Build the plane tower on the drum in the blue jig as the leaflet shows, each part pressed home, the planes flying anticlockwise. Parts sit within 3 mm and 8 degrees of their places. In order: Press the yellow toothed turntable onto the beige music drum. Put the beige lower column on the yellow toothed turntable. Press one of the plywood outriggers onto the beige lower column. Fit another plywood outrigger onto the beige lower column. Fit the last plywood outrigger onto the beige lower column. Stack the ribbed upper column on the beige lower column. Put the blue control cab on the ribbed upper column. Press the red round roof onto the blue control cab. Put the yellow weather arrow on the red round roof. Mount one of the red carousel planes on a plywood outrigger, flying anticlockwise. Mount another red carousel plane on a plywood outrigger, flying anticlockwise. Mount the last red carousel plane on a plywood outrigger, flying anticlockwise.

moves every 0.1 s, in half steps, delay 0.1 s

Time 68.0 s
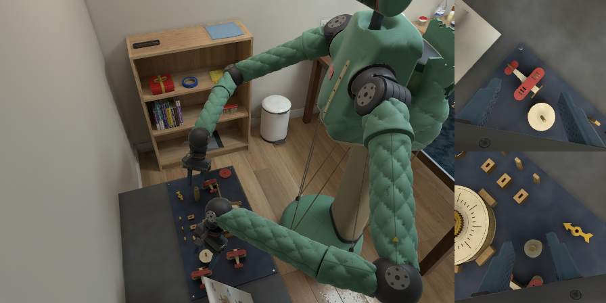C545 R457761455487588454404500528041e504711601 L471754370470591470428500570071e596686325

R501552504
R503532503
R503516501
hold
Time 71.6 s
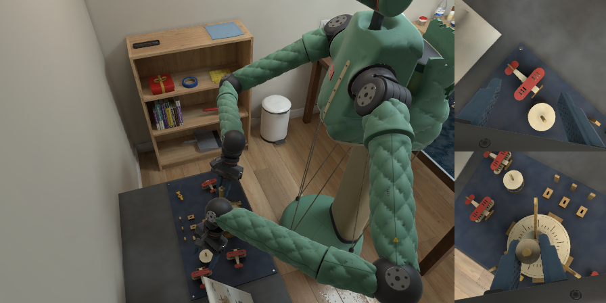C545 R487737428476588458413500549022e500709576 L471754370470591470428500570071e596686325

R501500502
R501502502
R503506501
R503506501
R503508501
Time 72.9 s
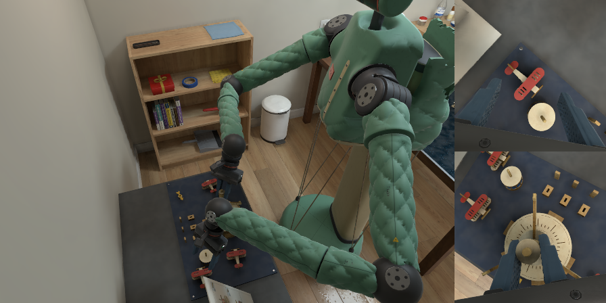C545 R487742428476588458413500549022e501711576 L471754370470591470428500570071e596686325

R500520500
R500522500
R501498502500500500500
hold
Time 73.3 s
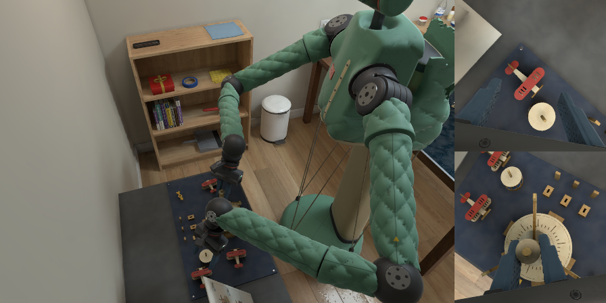C545 R487742428476587457413500549023e501712576 L471754370470591470428500569071e596686326

hold
hold
hold
hold
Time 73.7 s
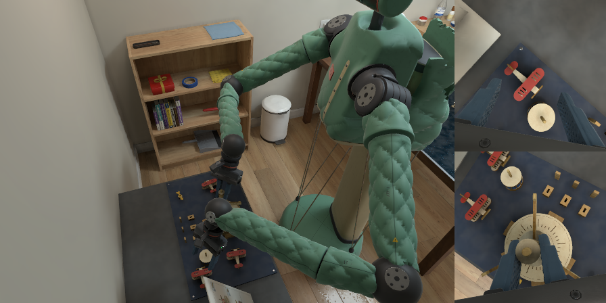C545 R486742428477587458413500549022e501712576 L471754370470591470428500570071e596686325

R503498501500500500519
hold
R503498501502502499500
hold
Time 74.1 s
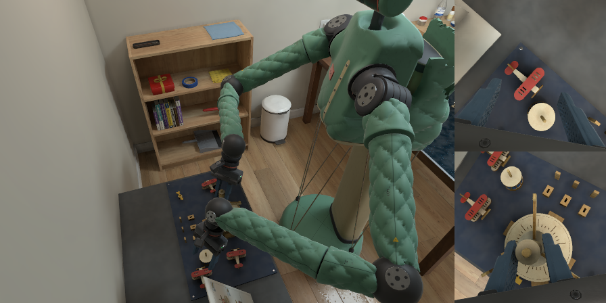C545 R486743428477587458413500549041e501712576 L471754370470591470428500570071e596686325

R503494503500500500500
R503490503 L504502509
R503480503 L502510523
R503462501 L500524545
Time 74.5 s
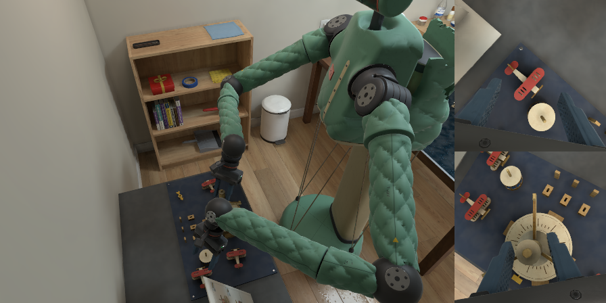C545 R487742428477588458413500549041e501711576 L471754370470591470428500570071e596686325

R501440502 L500540566
R500426506 L502542566
R502420512500502500505 L501530553
R503442531500504500500 L503514529
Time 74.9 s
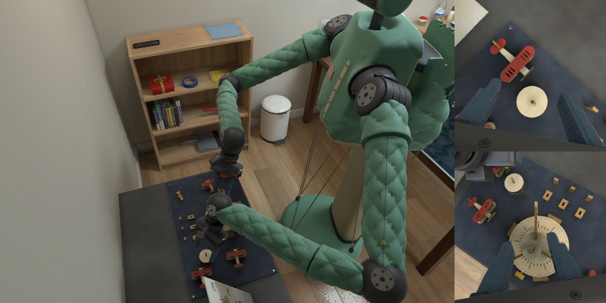C545 R486732428477588458413500549041e498707575 L470762381470591470428500570071e592695330

R503476552502508499511 L503504514
R504522578502512499500
R503554597502516499516
R502574606502518499500
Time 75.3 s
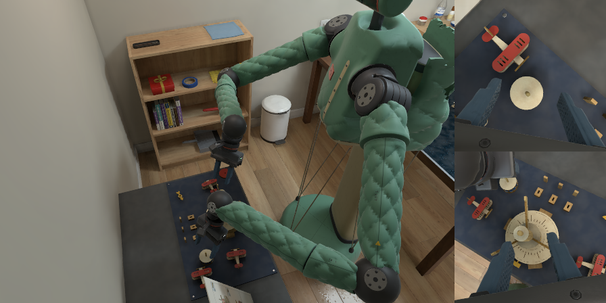C545 R487727438475588460416500554041e498705583 L470764385470591470428500570071e590698331

R502582611502518499516
R505584612502518499500
R503580608502518499506
R503580608502518499500
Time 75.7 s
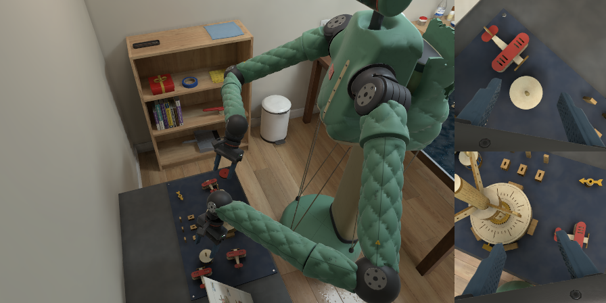C545 R487743460470589464423500564063e506714604 L470764385470591470428500570071e591698331

R503582613502518499504
R504576606502516499500
R503570595501516497500e548516576
R504552571501512497500
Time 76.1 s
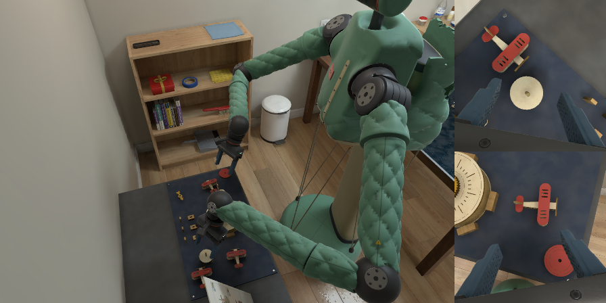C545 R487760482467589469432500573073e518721624 L470764385470591470428500570071e591698331

R501532547500508500500
R503516525
R502504510
hold
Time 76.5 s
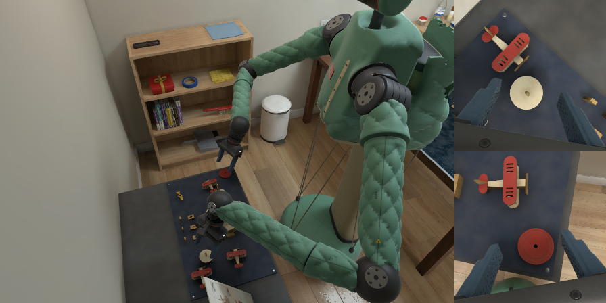C545 R488768493466589472437500578073e524723633 L470764385470591470428500570071e591698331

hold
L501498504
L501508504
L503524503
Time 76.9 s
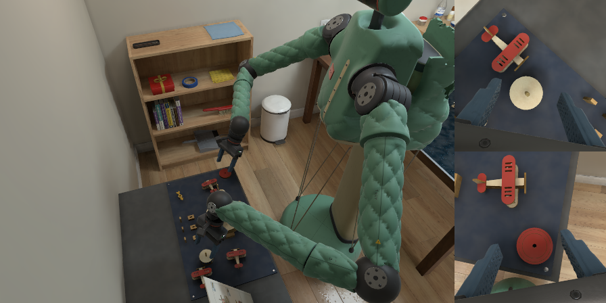C545 R488768493466590472437500578073e524723633 L470764385470591470428500570071e591698331

L503546501
L503560501
L501560502
L503552503
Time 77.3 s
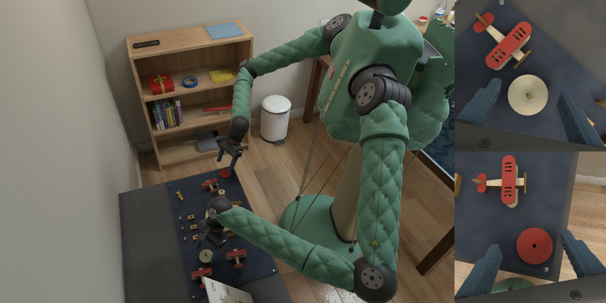C545 R487768493466590472437500577073e524723633 L470775385471591470428500570071e591702333

L503536503
L503516501
hold
hold
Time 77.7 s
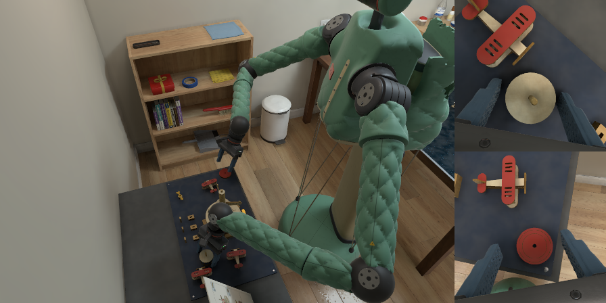C545 R487768493466590472437500577073e524723633 L470782385470591470428500569071e591706335

L501496502500500500460
L501498502500500500460
L501498502500500500460
L503496501500500500460
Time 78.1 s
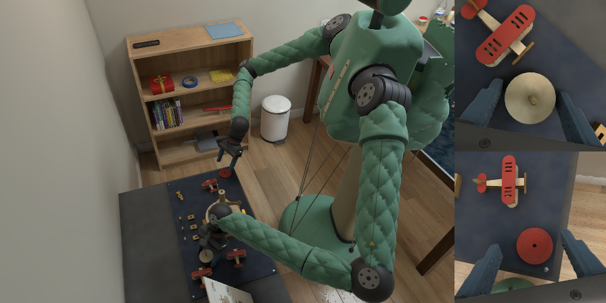C545 R487768493466590472437500577073e524723633 L470782385471591470428500570056e591706335

L503496501500500500490
L503496501500500500490
L501496502500500500490
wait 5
L503488503
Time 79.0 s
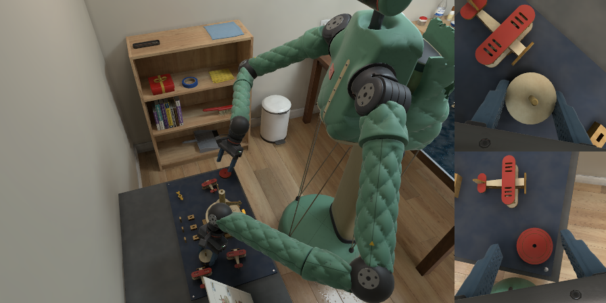C545 R487768493466590472437500577073e524723633 L470782385471591470428500570052e591706335

L503476503
L503456503
L503436503
L504412509498504501500
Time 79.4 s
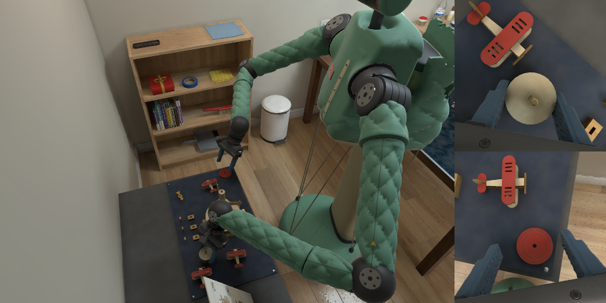C545 R487768493466590472437500577073e524723633 L471776385471591470428500570052e591705334

L506396517500506500500e489464487
L509384524500508500500
L513380529500510500500
L517386543500516500500
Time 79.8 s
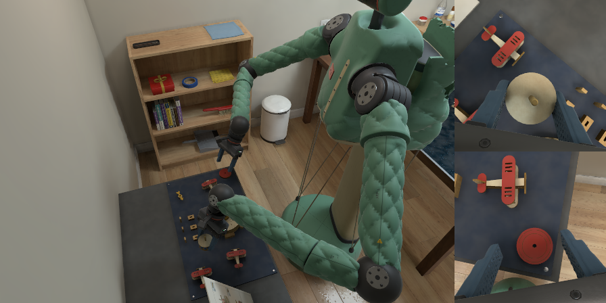C545 R487768493466590472437500577073e524723633 L472755389469591471432500573052e590696330

L522396556500520500500
L527408575500526500500
L535424590499532498500
L538430603501536497500
